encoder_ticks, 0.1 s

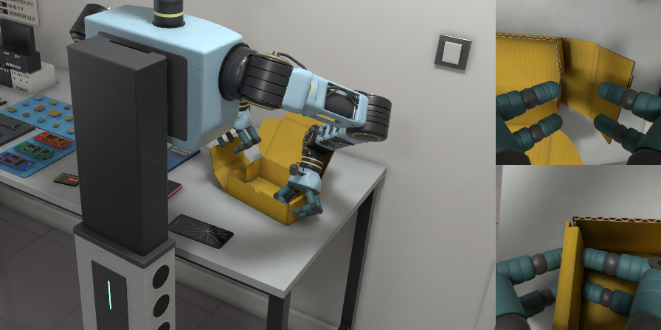R joints 63 36 -108 82 -81 85 139, 297 -203 15, -64 -6 -76, 3 99 -11, 5, tips 19 -13 107, 19 8 106, -19 8 106, -19 -12 108. L joints 41 19 -69 108 -135 106 160, 355 29 114, 0 6 -100, 7 100 6, 31, tips 19 24 110, 19 -23 110, -19 -23 110, -19 23 110. Torso joints 791. Base. Camera -972 -871 986, 73 47 -50, 56 -83 5
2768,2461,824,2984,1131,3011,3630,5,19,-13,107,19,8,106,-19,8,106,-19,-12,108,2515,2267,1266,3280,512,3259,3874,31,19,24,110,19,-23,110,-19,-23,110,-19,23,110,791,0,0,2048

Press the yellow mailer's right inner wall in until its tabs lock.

2766,2444,818,2989,1119,3014,3628,0,19,-11,106,19,5,104,-19,5,104,-19,-4,104,2519,2199,1201,3182,458,3262,3890,26,19,24,109,19,-23,109,-19,-23,109,-19,23,109,791,0,0,2048
